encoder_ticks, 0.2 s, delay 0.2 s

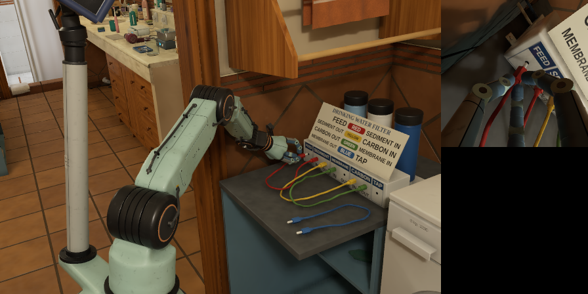R joints -24 53 69 83 -33 7, 746 207 771, 81 -19 -56, -4 -96 28, 10, tips 0 -8 150, 17 10 147, -7 9 149. Torso joints 137. Base. Camera -432 -716 1487, 60 69 -41, 73 -68 -7
1778,2650,2828,2996,1673,2125,10,0,-8,150,17,10,147,-7,9,149,137,0,0,2048

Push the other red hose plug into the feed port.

1785,2658,2797,3055,1688,2061,0,0,0,146,17,10,147,3,-5,141,137,0,0,2048
